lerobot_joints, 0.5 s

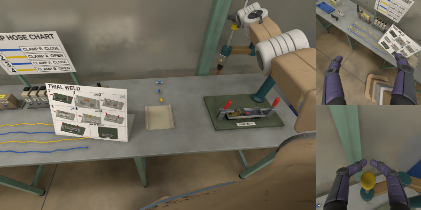R joints 69 42 -17 23 -3 -29 124, 619 -775 1325, 66 -66 -37, -71 -71 -1, 6, tips 0 -11 146, 0 11 146. L joints 46 116 -8 140 -67 14 -115, 326 443 1421, 68 1 -73, 20 -96 17, 126, tips 0 75 146, 0 -74 147. Torso joints 761. Base. Head -28 50. Camera 82 -37 1626, 57 -30 -77, -47 -88 0
{"right_j1.pos": 68.7, "right_j2.pos": 41.9, "right_j3.pos": -17.1, "right_j4.pos": 23.4, "right_j5.pos": -2.7, "right_j6.pos": -28.7, "right_j7.pos": 123.8, "right_grip.pos": 5, "right_thumb_x.pos": 0.0, "right_thumb_y.pos": -11.4, "right_thumb_z.pos": 146.2, "right_index_x.pos": 0.0, "right_index_y.pos": 11.1, "right_index_z.pos": 146.4, "left_j1.pos": 46.4, "left_j2.pos": 116.4, "left_j3.pos": -7.6, "left_j4.pos": 140.0, "left_j5.pos": -67.3, "left_j6.pos": 13.8, "left_j7.pos": -114.5, "left_grip.pos": 100, "left_thumb_x.pos": 0.0, "left_thumb_y.pos": 74.6, "left_thumb_z.pos": 146.0, "left_index_x.pos": 0.0, "left_index_y.pos": -74.1, "left_index_z.pos": 146.5, "t1.pos": 761.1, "forward.pos": 0.0, "left.pos": 0.0, "turn_left.pos": 0.0, "pan.pos": -28.0, "tilt.pos": 49.9}

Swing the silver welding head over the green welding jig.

{"right_j1.pos": 62.3, "right_j2.pos": 44.6, "right_j3.pos": -14.5, "right_j4.pos": 32.9, "right_j5.pos": -5.4, "right_j6.pos": -30.6, "right_j7.pos": 125.7, "right_grip.pos": 5, "right_thumb_x.pos": 0.0, "right_thumb_y.pos": -11.8, "right_thumb_z.pos": 146.4, "right_index_x.pos": 0.0, "right_index_y.pos": 11.4, "right_index_z.pos": 146.6, "left_j1.pos": 46.2, "left_j2.pos": 116.4, "left_j3.pos": -7.5, "left_j4.pos": 140.0, "left_j5.pos": -67.3, "left_j6.pos": 13.6, "left_j7.pos": -114.5, "left_grip.pos": 100, "left_thumb_x.pos": 0.0, "left_thumb_y.pos": 74.6, "left_thumb_z.pos": 146.0, "left_index_x.pos": 0.0, "left_index_y.pos": -74.1, "left_index_z.pos": 146.5, "t1.pos": 761.1, "forward.pos": 0.0, "left.pos": 0.0, "turn_left.pos": 0.0, "pan.pos": -27.9, "tilt.pos": 49.9}
